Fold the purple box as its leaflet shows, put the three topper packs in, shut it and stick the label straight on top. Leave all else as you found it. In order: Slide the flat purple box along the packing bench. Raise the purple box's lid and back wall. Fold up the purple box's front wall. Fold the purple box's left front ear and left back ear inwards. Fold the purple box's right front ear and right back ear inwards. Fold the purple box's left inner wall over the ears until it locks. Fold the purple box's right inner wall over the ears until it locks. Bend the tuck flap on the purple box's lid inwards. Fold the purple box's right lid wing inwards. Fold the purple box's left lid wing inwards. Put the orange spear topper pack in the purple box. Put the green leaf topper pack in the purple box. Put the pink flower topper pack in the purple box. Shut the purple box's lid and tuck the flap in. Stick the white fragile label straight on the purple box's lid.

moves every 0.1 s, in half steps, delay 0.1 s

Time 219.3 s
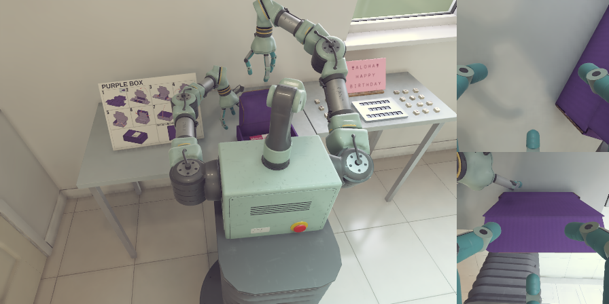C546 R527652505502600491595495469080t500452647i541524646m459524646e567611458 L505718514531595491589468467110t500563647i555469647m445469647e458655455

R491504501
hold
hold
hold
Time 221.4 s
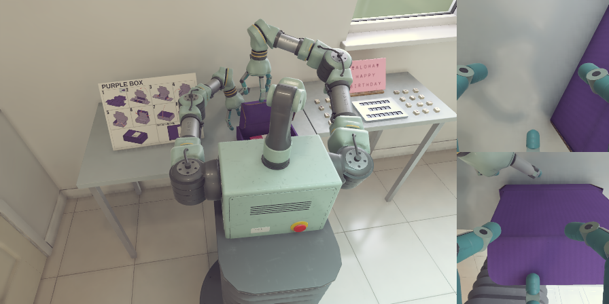C546 R528667490502600492595496469079t500452647i541524646m459523646e589622462 L515720515531595491589468467110t500563647i555469647m445469647e467657455

R513536435503502501500m498501501 L540498469
R510540439506500501500 L522496471
R510544439514500503500
R510546441525500505500 L500496488
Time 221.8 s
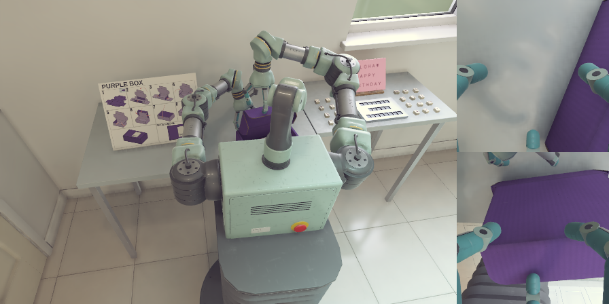C546 R530674480502600494595497468080t500452647i541524646m459524647e596628463 L522720511531595491589468467110t500563647i555469647m445469647e466657455

R511550443535500506500
R510548449539500508500e536550500
R507536462529500508500 L500498496
hold
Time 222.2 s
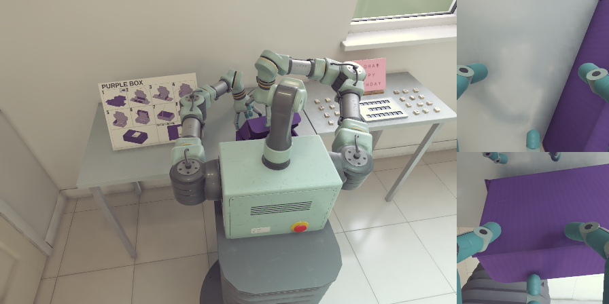C546 R532682471498599513595506469081t500452647i541524646m457526647e602636463 L522720510531595491589468467110t500563647i555469647m445469647e465657455

R498504494m500498500
R497500499502500499500m501497500
hold
hold
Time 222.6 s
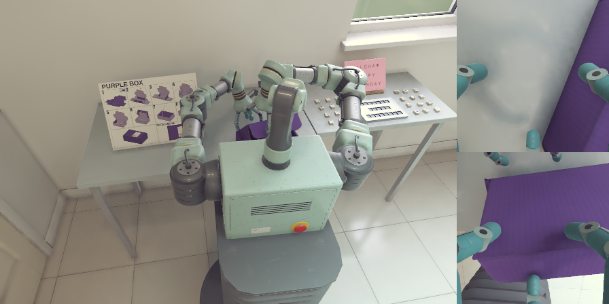C546 R532683470496599517595509469081t500452647i541524646m457525647e602637463 L522720510531595491589468467110t500563647i555469647m445469647e465657455

R499498498m502497500
R500498496 L497496495
R501502487501494502500m502497500 L495496489500496500500
R504506476503488501500m502497500 L490496480500492500500e475514497
